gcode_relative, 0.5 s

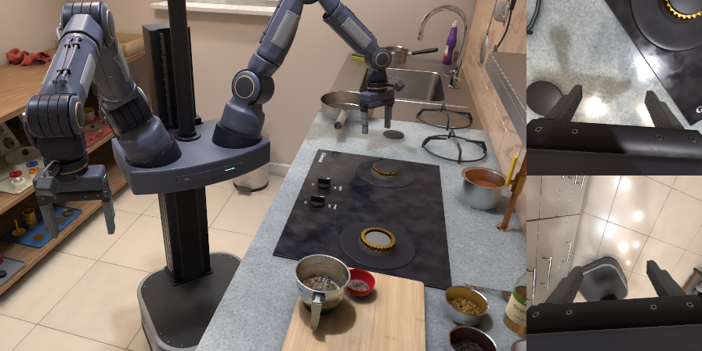R 534 -398 161, 0 0 -100, -35 -93 0, 90. L 270 553 76, 17 0 -99, 4 -100 0, 89. Base. Camera 1273 -422 652, -76 42 -49, 48 88 1

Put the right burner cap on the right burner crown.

T1 G91 G1 X-0.1 Y0.3 Z0.2
T2 G91 G1 X-33.7 Y101.0 Z-11.5 A-0.1 B-1.9 C2.2 S88.5
